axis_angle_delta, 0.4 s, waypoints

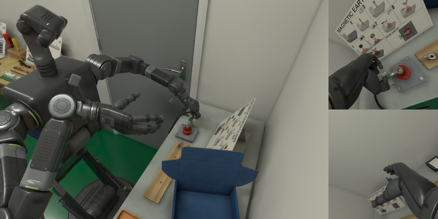R 423 -16 565, 40 90 -13, 90 -42 -14, 96, tips 15 -12 123, 21 106 124, 4 106 125, -13 107 122, -28 104 102. L 407 472 105, 1 5 -100, -100 -2 -1, 15, tips 18 -26 107, 17 -69 109, 6 -43 74, -10 -40 66, -22 -39 59. Base. Camera 678 -413 962, -34 67 -66, 89 45 0

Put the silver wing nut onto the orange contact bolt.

right position: 0.0 0.0 0.0; thumb: 0.0 0.0 0.0
left gripper: 6.6; thumb: -0.1 3.7 1.6; index: -0.2 -3.4 1.5; middle: 0.0 -0.1 0.0; ring: 0.0 0.0 0.0; little: 0.0 0.0 0.0
base: 0.0 0.0 0.0
